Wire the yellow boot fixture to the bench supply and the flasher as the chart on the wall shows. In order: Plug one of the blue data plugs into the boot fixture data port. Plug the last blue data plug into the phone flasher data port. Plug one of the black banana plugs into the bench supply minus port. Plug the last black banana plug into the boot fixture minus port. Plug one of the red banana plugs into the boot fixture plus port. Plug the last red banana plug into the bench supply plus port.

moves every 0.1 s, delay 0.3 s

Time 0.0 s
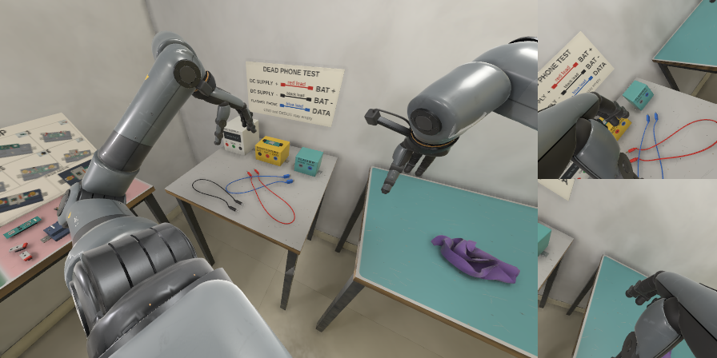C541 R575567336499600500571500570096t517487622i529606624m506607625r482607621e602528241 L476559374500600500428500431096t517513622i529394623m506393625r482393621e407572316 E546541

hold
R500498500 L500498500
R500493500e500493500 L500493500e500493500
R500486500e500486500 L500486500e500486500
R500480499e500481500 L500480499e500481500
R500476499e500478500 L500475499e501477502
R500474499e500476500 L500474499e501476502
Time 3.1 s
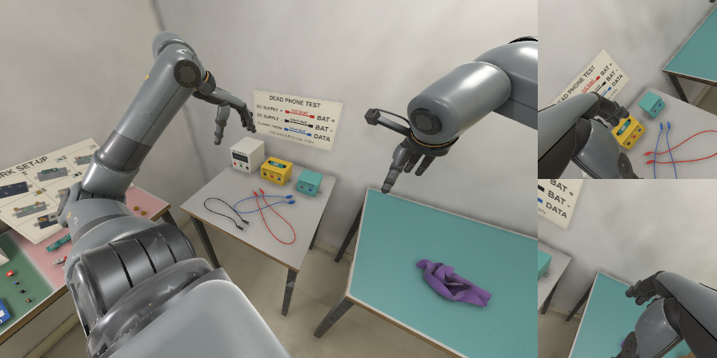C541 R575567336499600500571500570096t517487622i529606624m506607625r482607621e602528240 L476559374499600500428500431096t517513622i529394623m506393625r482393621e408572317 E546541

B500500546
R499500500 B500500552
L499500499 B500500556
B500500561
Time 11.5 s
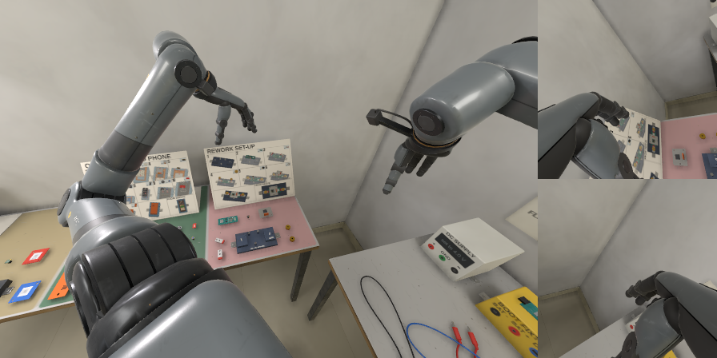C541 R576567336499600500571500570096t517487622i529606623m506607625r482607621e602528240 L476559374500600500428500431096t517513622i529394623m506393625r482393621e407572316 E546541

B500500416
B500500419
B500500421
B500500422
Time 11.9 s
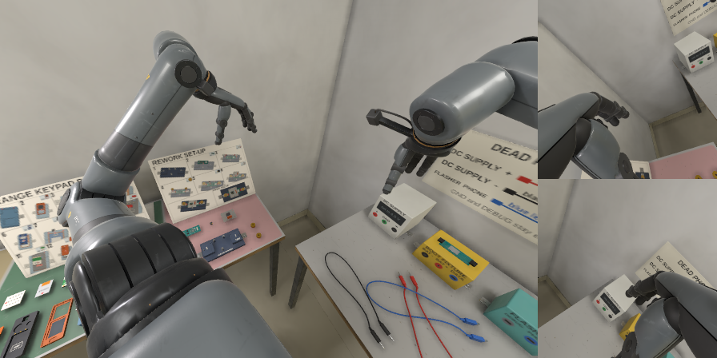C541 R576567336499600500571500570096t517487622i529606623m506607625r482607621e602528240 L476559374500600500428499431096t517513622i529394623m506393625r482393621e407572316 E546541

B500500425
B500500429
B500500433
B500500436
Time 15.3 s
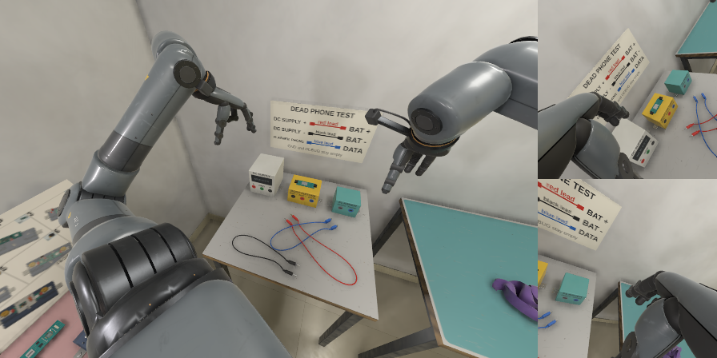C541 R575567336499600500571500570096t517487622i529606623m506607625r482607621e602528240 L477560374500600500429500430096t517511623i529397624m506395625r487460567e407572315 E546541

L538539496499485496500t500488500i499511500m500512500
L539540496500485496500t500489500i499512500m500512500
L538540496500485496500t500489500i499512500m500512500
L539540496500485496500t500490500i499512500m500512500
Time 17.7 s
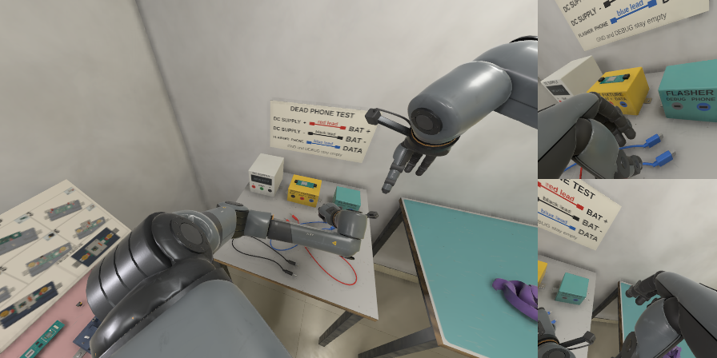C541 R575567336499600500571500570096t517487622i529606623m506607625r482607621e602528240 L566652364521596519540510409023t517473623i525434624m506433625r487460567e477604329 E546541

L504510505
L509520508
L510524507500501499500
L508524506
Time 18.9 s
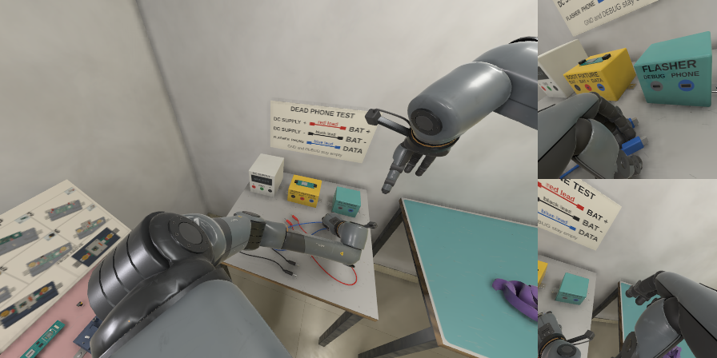C541 R575567336499600500571500570096t517487622i529606623m506607625r482607621e602528241 L572669368522596520541509409022t517472623i525434624m506433625r487460567e485606324 E546541

Lt500496500i500504500m500505500
L499500501m500505500
Li500504500m500505500
Lt500497500i500504500m500505500
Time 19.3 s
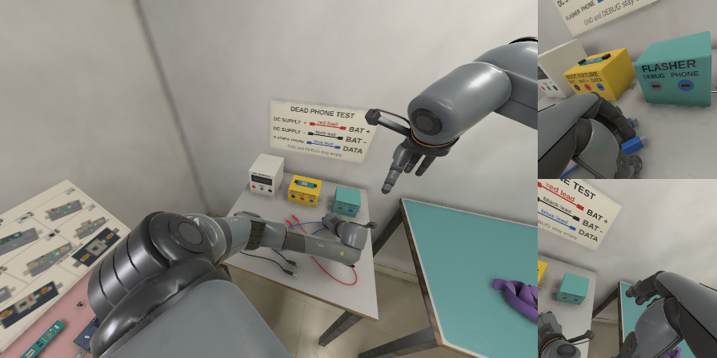C541 R575567336499600500571500570096t517487622i529606623m506607625r482607621e602528241 L572669368522596520541509409021t517472623i525435624m506435625r487460567e485606324 E546541

Lt500497500i500504500m500505500
Lt500497500i500505500m500505500
Lt500497500i500505500m500505500
L501501500t500501500i500505500m500503500
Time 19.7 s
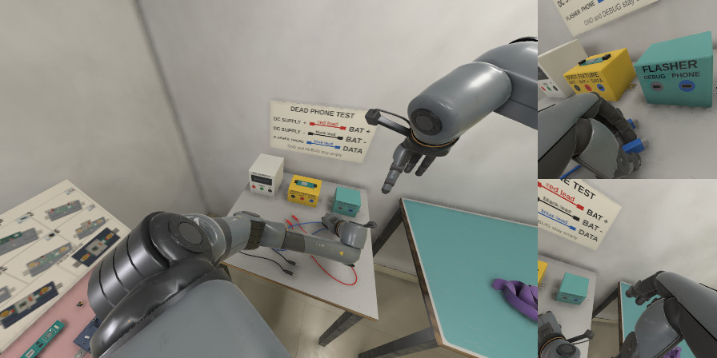C541 R575567336499600500571500570096t517487622i529606623m506607625r482607621e602528240 L572669369522596520541509409011t517468623i525440625m506441625r487460567e485606324 E546541

L501501500t500495499i500502499m500502499r500500499
L501499499t501488496i500503498m500504497r500500497e500497503
R501500500 L501495499t502483494i500505497m500506496
L501491500t501487496m500505497r500500497
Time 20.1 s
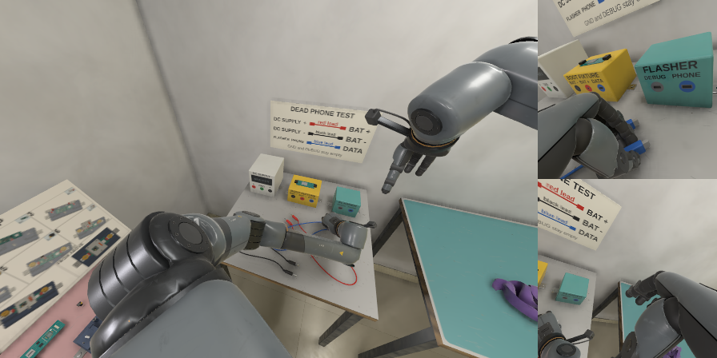C541 R575567336499600500571500570096t517487622i529606623m506607625r482607621e602528241 L572669369521596520541510409007t517467624i524443625m506444625r487460567e485606324 E546541

L500490500t501491497i500505498r500500497
L499489500t501492498m500505498r500500497
R499500500 L499489500r500500497
Lr500500497
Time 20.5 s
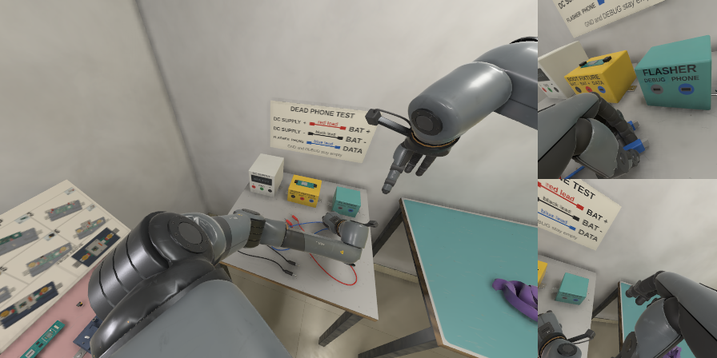C541 R575567336499600500571500570096t517487622i529606623m506607625r482607621e602528240 L572667368522596520541509409005t517465623i524443624m506444624r487460564e484605325 E546541

L500498501
Lm500504498r500499497
hold
L499498498499500500500t501488496i500506498m500506497r500499499
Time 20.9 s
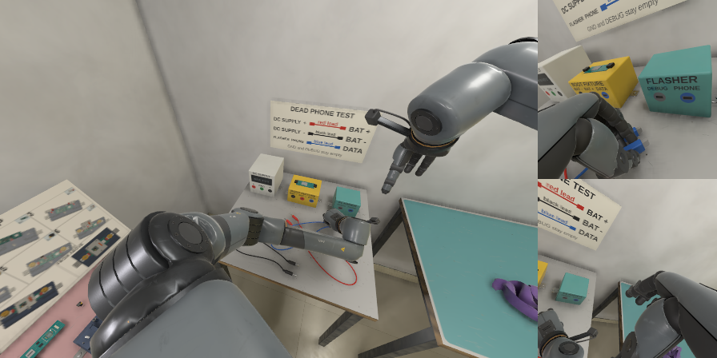C541 R575567336499600500571500570096t517487622i529606623m506607625r482607621e602528240 L572663368522596520541509409006t517466623i524443624m506444624r487460560e484605326 E546541

L494488493495497499500t502479492i499510496m500510495r500499500
L487478488489494497500t503474489i499513495m500512494
L482475489484491494500t504472487i499514494m500513493r500499499
L478479493480488492500t504469485i499516493m500515492e478502503
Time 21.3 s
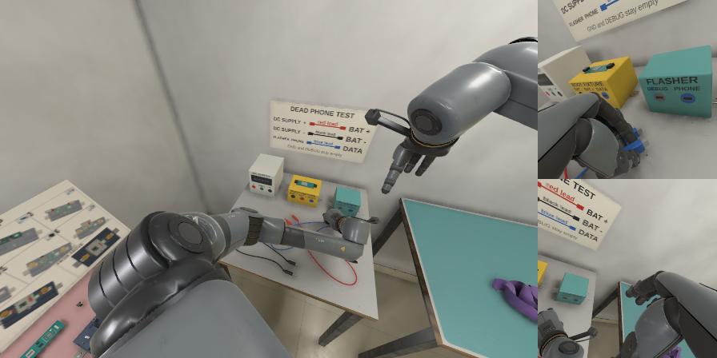C541 R575567336499600500571500570096t517487622i529606623m506607625r482607621e602528240 L572663368522596519541509409006t517465623i524443624m506444624r487459557e483604326 E546541

L478487499478487489500t505467483i499518492m500517491e477503501
L479495505477486487500t505465482i498519492m500518490
L479501509477486486500t505468484i499518492m500517491
L480503510479486485500t504475489i499514494m500513493r500499499
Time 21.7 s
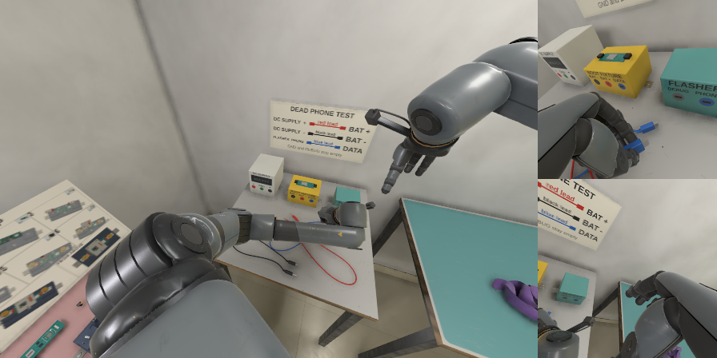C541 R575567336499600500571500570096t517487622i529606623m506607625r482607621e602528241 L565653364529596501553485416004t517464623i524443624m506444624r486458557e475605328 E546541

L480504510480486483500t504476489
L479505509482486481500
L479505509484486480500
L480505508485486480500e475509481
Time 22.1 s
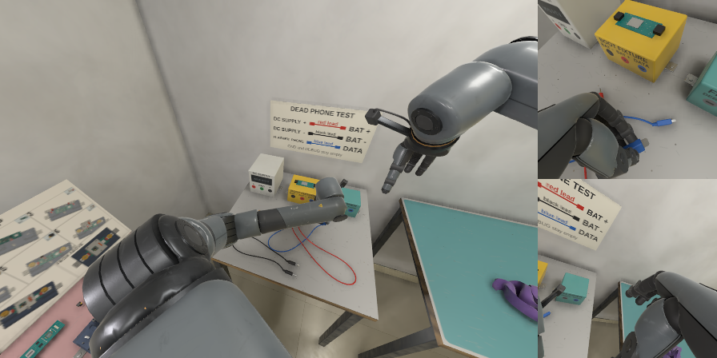C541 R575567336499600500571500570096t517487622i529606623m506607625r482607621e602528240 L556652366554581477560444444004t517464623i524443624m506444624r486457556e462610323 E546541

L481506508486487479500
L482507508488487477500
L485507509490487478500t504473488i499514494r500501501
L488508512492487480500t503475490i499513495m500512494
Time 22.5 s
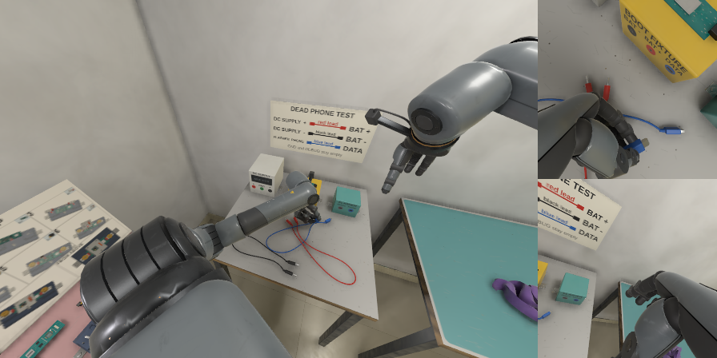C541 R575567336499600500571500570096t517487622i529606623m506607625r482607621e602528240 L548654370581553474547416473004t517464623i524443624m506444624r486457556e452614314 E546541

L494510516495489483500
R501500499 L500513520497492486500t504473488i499514494m500513493
L505512520498495490500t503475489i499514494
L506509518499496493500t504472487i499516493m500514492
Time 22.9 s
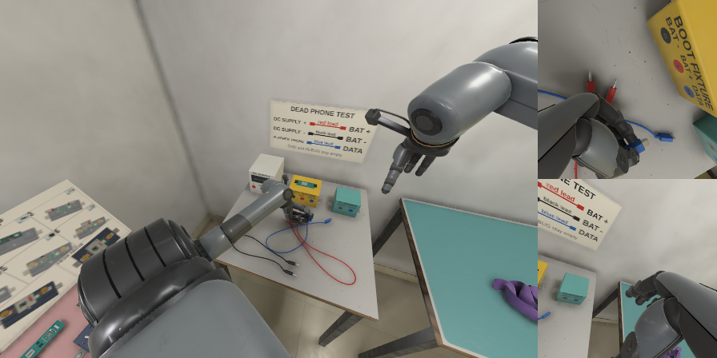C541 R575567336499600500571500570096t517487622i529606623m506607625r482607621e602528241 L543656376597521487520402493004t517464623i524443624m506444624r486457556e449618305 E546541

L504505510i499515494
R499499500 L500501503t503475489i499514494m500512493
hold
Lm500512494
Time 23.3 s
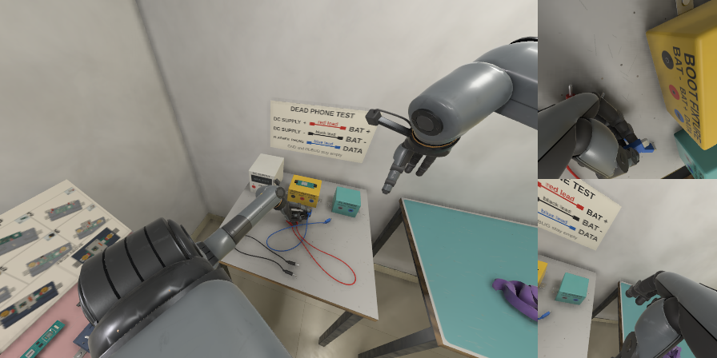C541 R575567336499600500571500570096t517487622i529606623m506607625r482607621e602528240 L544660384600506494506400497004t517464623i524443624m506444624r486457557e454619307 E546541

hold
hold
hold
R500500500
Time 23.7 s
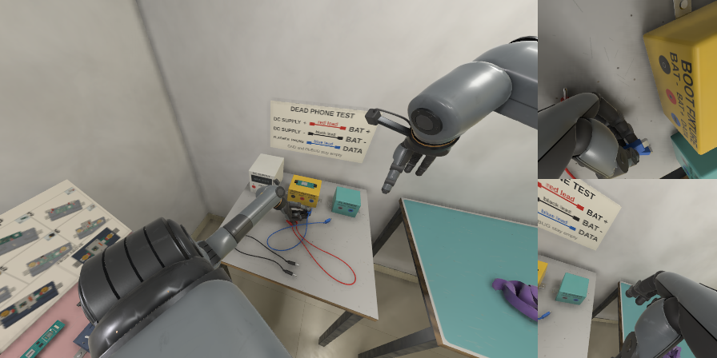C541 R575567336499600500571500570096t517487622i529606623m506607625r482607621e602528241 L544660384600507494506400497004t517464623i524443624m506444624r486457557e454619307 E546541

L501501503
L503503511500500501500
L505504517501500502500t504474488i499515494m500514493
L505505517501499502500t504473488
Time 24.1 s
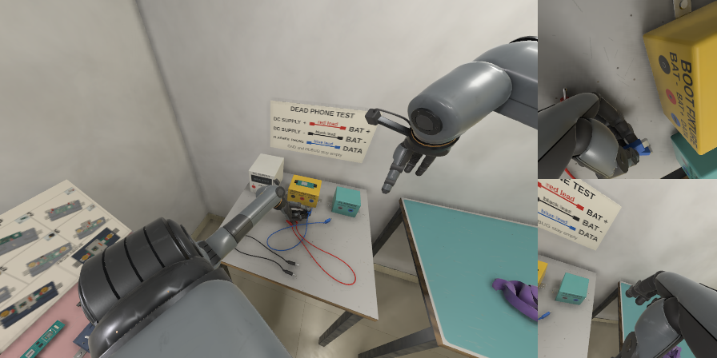C541 R575567336499600500571500570096t517487622i529606623m506607625r482607621e602528241 L544660385600507494507400497004t517464623i524443624m506444624r486457557e454618308 E546541

L503503512501499501500t504475489i499514494m500513493
L501500505
hold
hold
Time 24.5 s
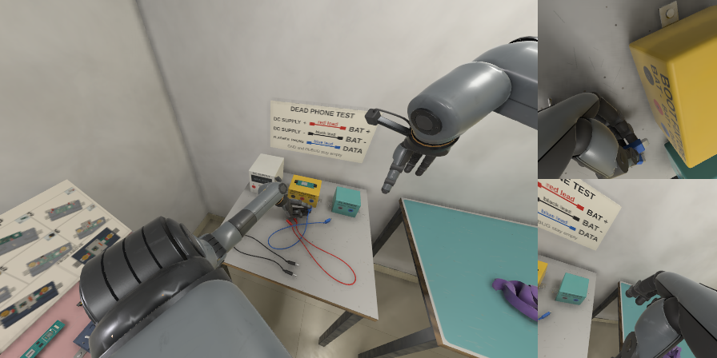C541 R575567336499600500571500570096t517487622i529606623m506607625r482607621e602528240 L546662391599509495509401496004t517464623i524443624m506444624r486457557e458616313 E546541

hold
hold
hold
L501500499
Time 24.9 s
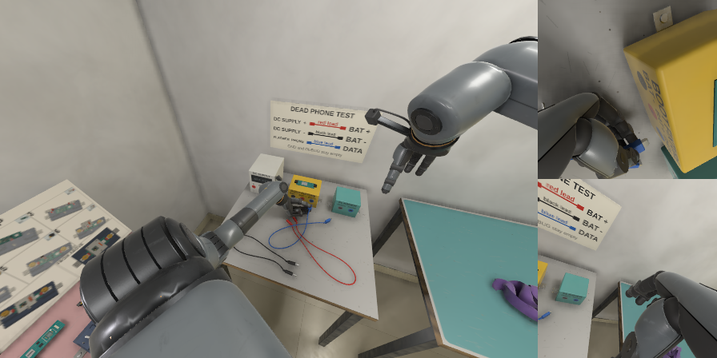C541 R575567336499600500571500570096t517487622i529606623m506607625r482607621e602528241 L546662392599509495509401495004t517464623i524443624m506444624r486457557e459616313 E546541

L501500499
hold
hold
L502501504501500500500
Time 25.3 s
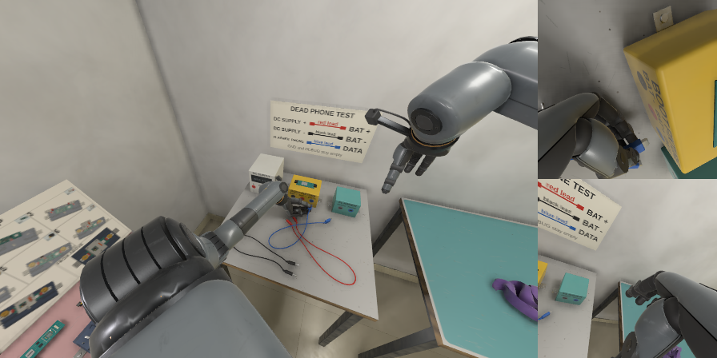C541 R575567336499600500571500570096t517487622i529606623m506607625r482607621e602528240 L546662392599509495509401495004t517464623i524443624m506444624r486457557e459616313 E546541

L503501508
L502500508
L502500507t504472487i499516493m500514493
L502500506501500499500t505468484i499518492m500516491
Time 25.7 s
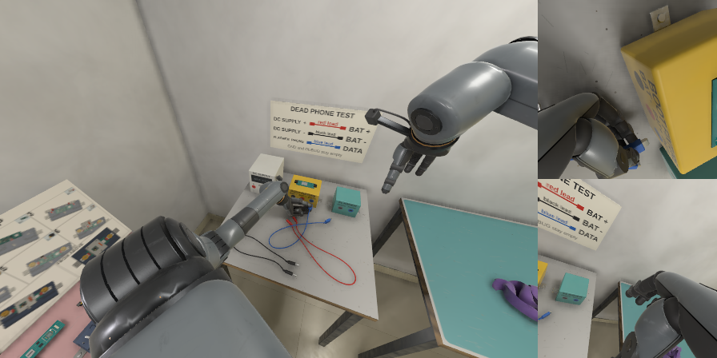C541 R575567336499600500571500570096t517487622i529606623m506607625r482607621e602528241 L547662393599509495509401494004t517464623i524443624m506444624r486457557e460616314 E546541

L501501504t504474489i499514494m500513494
L501500503500500500500t504474488i499515494m500513493
L501500503t504470485i499517492m500514492
L501500504t504471486i499516493
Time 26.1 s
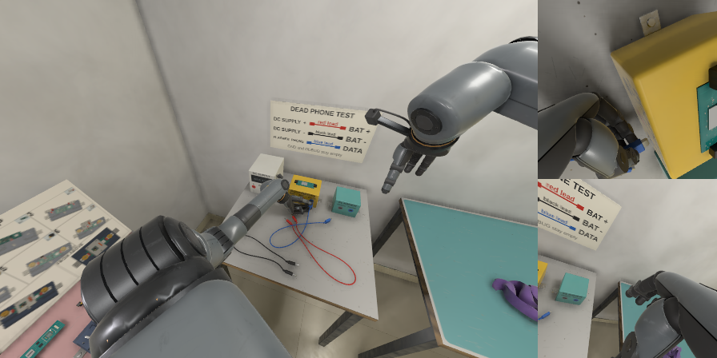C541 R575567336499600500571500570096t517487622i529606623m506607625r482607621e602528241 L548662396599509495508401494004t517464623i524443624m506444624r486457557e462615316 E546541

L501500504t503475489i499514494m500512493
Lt504472487i499516493m500514492
Lt505468484i499517492m500515491
Lt506465481i498519491m500517490
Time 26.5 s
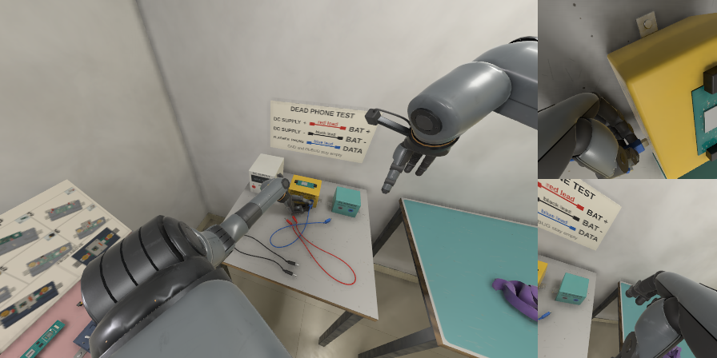C541 R575567336499600500571500570096t517487622i529606623m506607625r482607621e602528241 L548662397599509495509401494004t517464623i524443624m506444624r486457557e463614318 E546541

hold
hold
R501501500 L503500504
L503499506
L504498506
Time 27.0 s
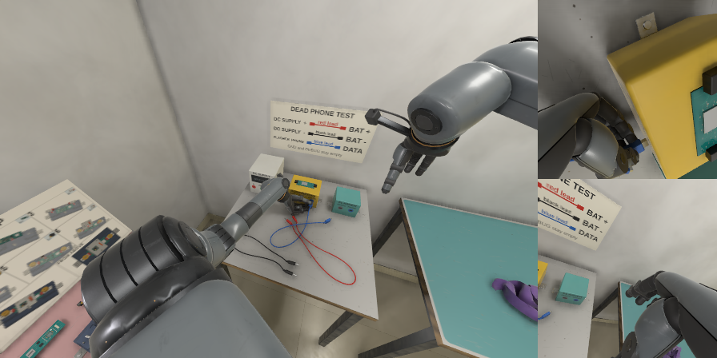C541 R575567336499600500571500570096t517487622i529606623m506607625r482607621e602528241 L548662397599509495509401494003t517464622i524443624m506444624r486457557e463614318 E546541

L505498508
L505498509
L505497509
hold
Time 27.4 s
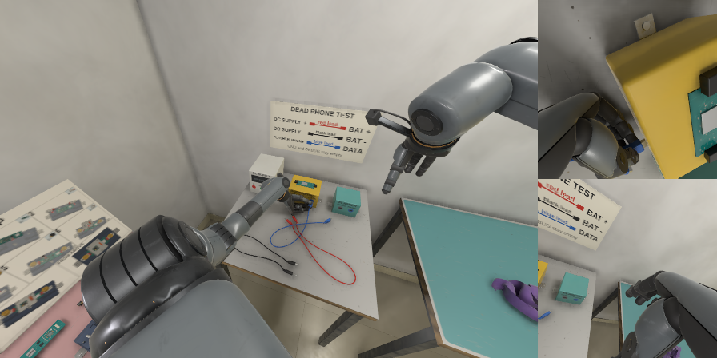C541 R576567336499600500571500570096t517487622i529606623m506607625r482607621e603528241 L549662398599510494509401495003t516464622i524443624m506444624r486457557e464613319 E546541

hold
L506496510
L507495511
hold
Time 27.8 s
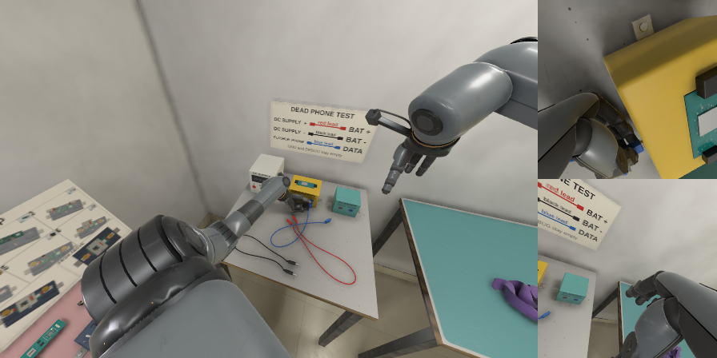C541 R576567336499600500571500570096t517487622i529606623m506607625r482607621e603528241 L549662399599510494509401495003t516463622i524443624m506444624r486457557e465613320 E546541

hold
hold
L505497506
L504498504
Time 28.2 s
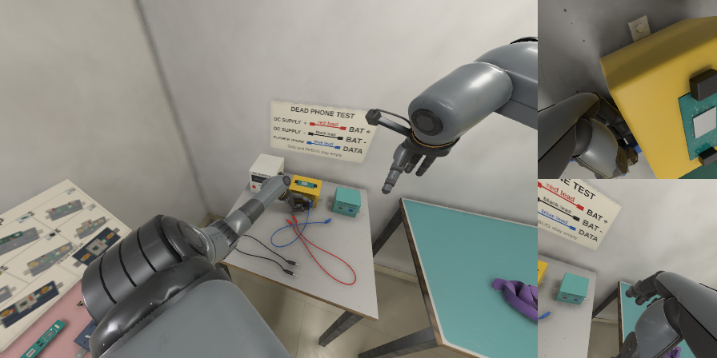C541 R576567336499600500571500570096t517487622i529606623m506607625r482607621e603528241 L549662400599510494510401495003t516463622i524443624m506444624r486457557e466612320 E546541

L502499502
R501501502 L502500500
L501500499
R500500501 L500500498
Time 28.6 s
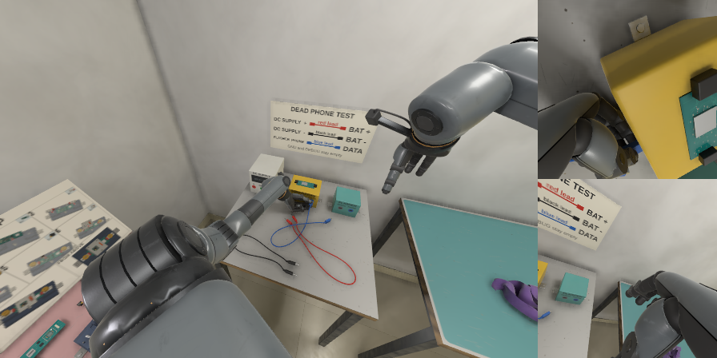C541 R576567336499600500571500570096t517487622i529606623m506607625r482607621e602528241 L549662399599510494509401494003t516463622i524443624m506444624r486457557e465613320 E546541

hold
Lt504468484i499518492m500517491
Lt504467483m500517490
Lt505466482i498519492m500518490
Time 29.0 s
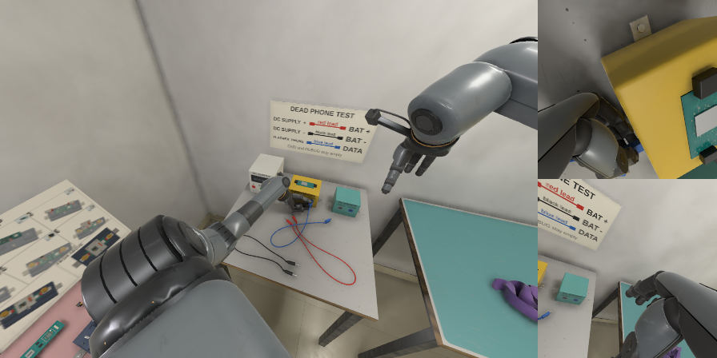C541 R575567336499600500571500570096t517487622i529606623m506607625r482607621e602528240 L549662398599509495509401494003t517463622i524443624m506444624r486457557e464613318 E546541

Lt503473488i499515494m500514493
L501500500t501490497i500505498m500505498
L501500501500500500500t500501500i500499500m500499500
L501499501502500504500t500501500
L501499501503500508500t500501500i500498500m500498500
L501498500504500511500t500502500i500498500m500498500
L500497499505500513500t500503500i500496500m500496500
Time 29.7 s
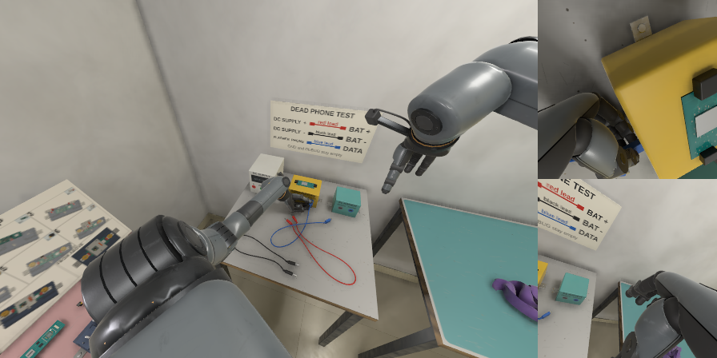C541 R575567336499600500571500570096t517487622i529606623m506607625r482607621e602528241 L549662399599510495510401494007t516465623i525441625m506443625r486457557e464613319 E546541

L500497499504500512500t500503499
L499498500503500509500i500499500
L492498499t500501501m500498500r500501504
L484498497i500499500r500502506
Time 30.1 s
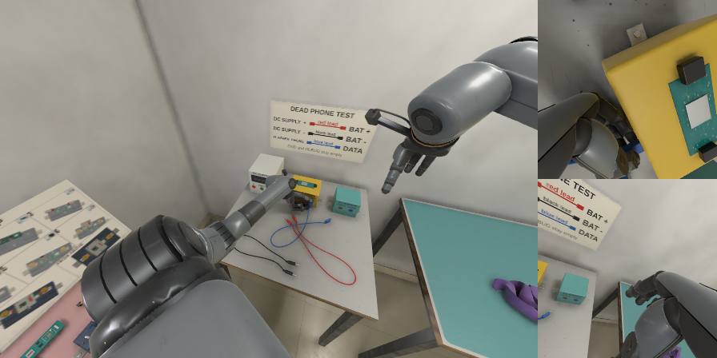C541 R575567336499600500571500570096t517487622i529606623m506607625r482607621e602528240 L549662398596528496527405487013t516468623i525438625m506440625r486457557e463613319 E546541

L478495492500500500500i500499500r500502508
L475490486e471504487
L476487480r500500504
L480485477
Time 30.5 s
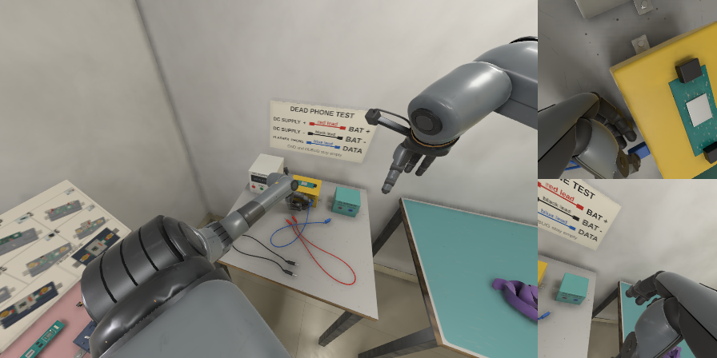C541 R575567336499600500571500570096t517487622i529606623m506607625r482607621e602528240 L545662398594534497533407486016t516470623i525437625m506437625r487459560e460613318 E546541

L483486478
L487489483
L494494490
hold
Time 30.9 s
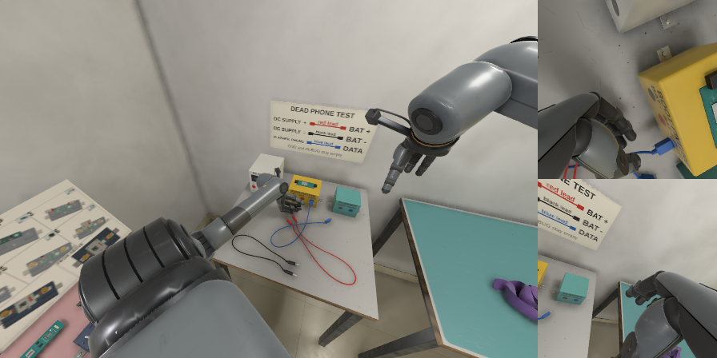C541 R575567336499600500571500570096t517487622i529606623m506607625r482607621e602528240 L535656390594534497533407486016t516469624i525437625m506437625r487460566e448615311 E546541

hold
R501500500
L500500500
L499500500
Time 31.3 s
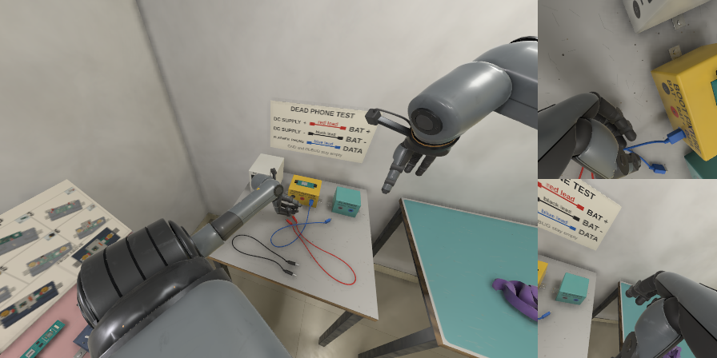C541 R575567336499600500571500570096t517487622i529606623m506607625r482607621e602528241 L532653385594534497533407486016t516469624i525437625m506437625r487460566e443616307 E546541

R499500500 L502499500501502504500t501504500i500497500m500497500
L509497498503506510500
L516495497505510516500m500497500
L520494495507513520500t500501500
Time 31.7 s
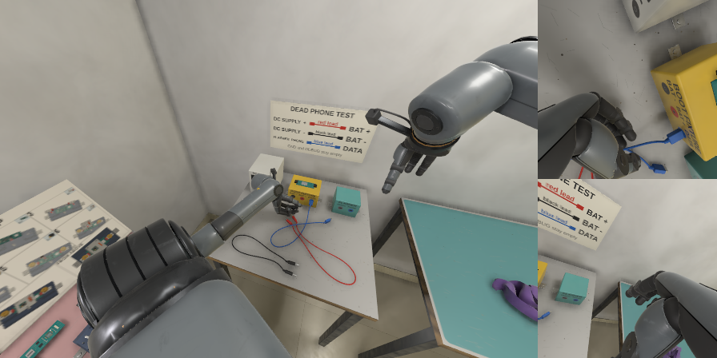C541 R576567336499600500571500570096t517487622i529606623m506607625r482607621e602528241 L531653385594534496533407485016t516469624i525437625m506437625r487460566e444615308 E546541

L523494494509514522500
L524494494511514523500
L525494494513515522500
L525495493515515521500
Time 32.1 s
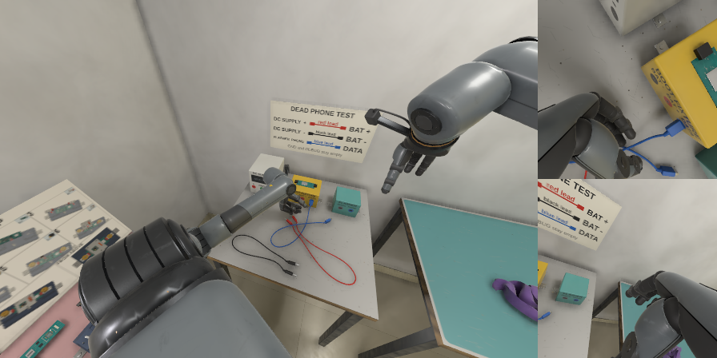C541 R575567336499600500571500570096t517487622i529606623m506607625r482607621e602528240 L538652383580558486552420470023t517473624i525434625m506434625r487460566e450611319 E546541

L525498492516515520500
L525499491517515519500e525490513
L524501491519514517500e523491510
L522503492519514515500
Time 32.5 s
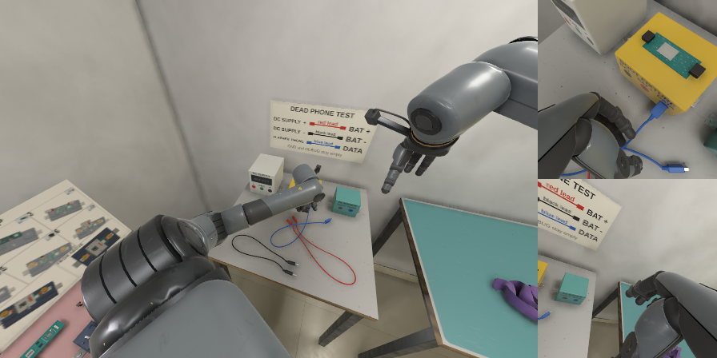C541 R575567336499600500571500570096t517487622i529606623m506607625r482607621e602528240 L547651381556581485564445446023t517473624i525434625m506433625r487460566e459607326 E546541

L521503491518513512500
L518503492517511509500
L514504493514509507500
L511503495511508505500
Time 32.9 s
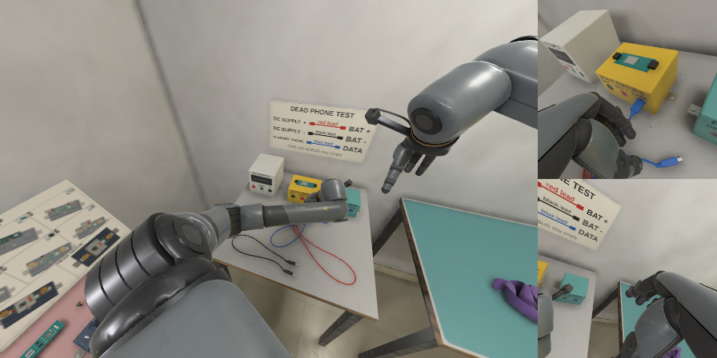C541 R575567336499600500571500570096t517487622i529606623m506607625r482607621e602528241 L557652377528596503558485420023t517473624i525434625m506433625r487460566e472603330 E546541

L508502496508505503500
L504501498504502501500
hold
hold
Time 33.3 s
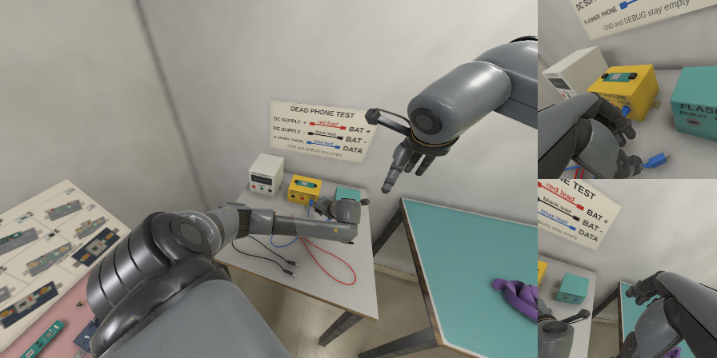C541 R575567336499600500571500570096t517487622i529606623m506607625r482607621e602528241 L563653375520596519547508412023t517473624i525434625m506433625r487460566e477603330 E546541

hold
hold
L499500500
hold
hold
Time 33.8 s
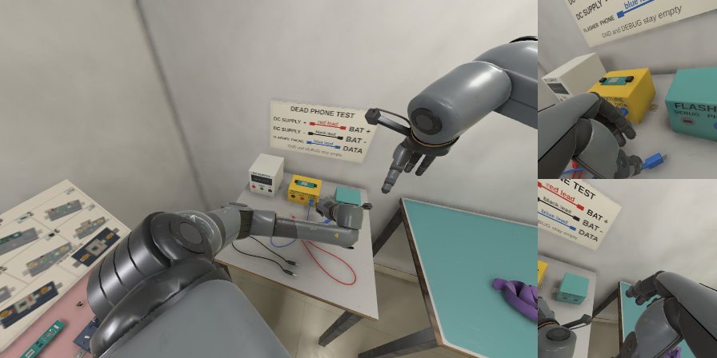C541 R575567336499600500571500570096t517487622i529606623m506607625r482607621e602528241 L564653375519596521546510412023t517473624i525434625m506433625r487460566e477603330 E546541

hold
L503511500500501500500
L507522501500501499500
L508526503500501499500
L507524504e510501496
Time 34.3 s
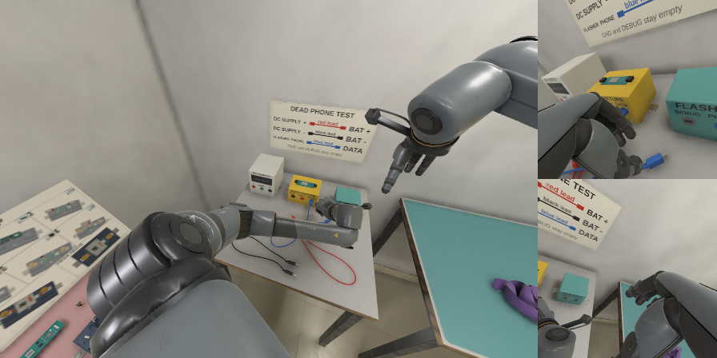C541 R575567336499600500571500570096t517487622i529606623m506607625r482607621e602528241 L564654375520596521546510412023t517473624i525434625m506433625r487460566e477603329 E546541

L504520504e509500497
L503517503e507501497
L502512502
L501507501
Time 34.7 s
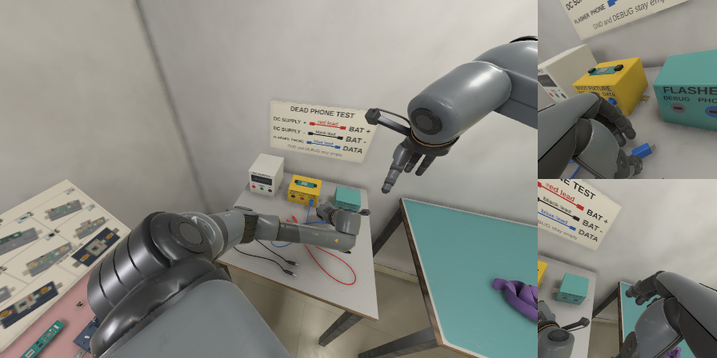C541 R575567336499600500571500570096t517487622i529606623m506607625r482607621e602528240 L567665376520596520545509411023t517473624i525434625m506433625r487460566e482604327 E546541

L501503500
L500503500
hold
hold
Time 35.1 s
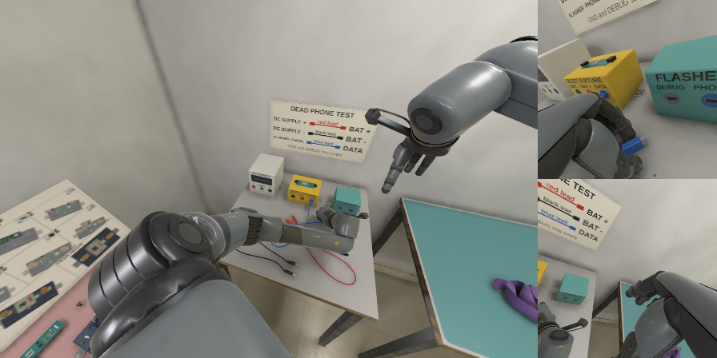C541 R575567336499600500571500570096t517487622i529606623m506607625r482607621e602528241 L568669377521596520545509411023t517473623i525434625m506433625r487460566e483605327 E546541

L499502501t500496500i500505500m500505500
L499501501
Li500505500m500505500
Lt500496500i499505500m500506500
Lt500497500i500505500
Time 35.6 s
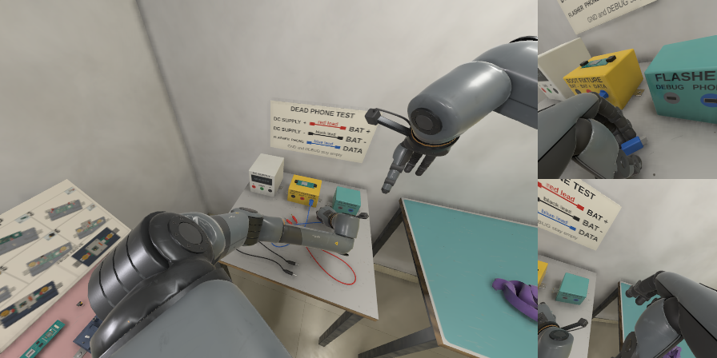C541 R575567336499600500571500570096t517487622i529606623m506607625r482607621e602528241 L568669377521596520545509411019t517471623i525436625m506436625r487460566e483605327 E546541

R501500499 L501501498t500496500i499506500m500506500
Lt500496500i499506500m500506500
Lt501500500i500502499m500501499
Lt501494498i500503498m500503498
